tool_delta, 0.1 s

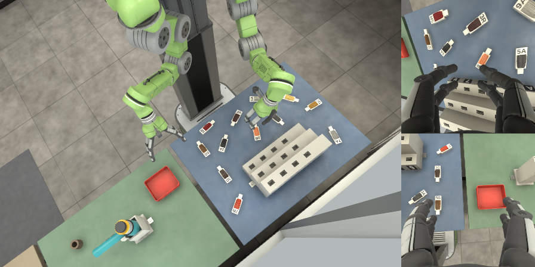R -276 1068 346, 25 85 -46, -83 -5 -55, 126, tips 18 -74 147, 18 74 147, -18 74 147, -18 -74 147. L 93 1107 455, -29 94 -16, 82 33 46, 40, tips 18 28 147, 18 -28 146, -18 -28 146, -18 28 147. Base. Camera 1257, -12 93 35, 99 13 0

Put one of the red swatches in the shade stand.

R500500500500500500500 L522501514494502518501t500500500i500500500m500500500r500500500 B500500500
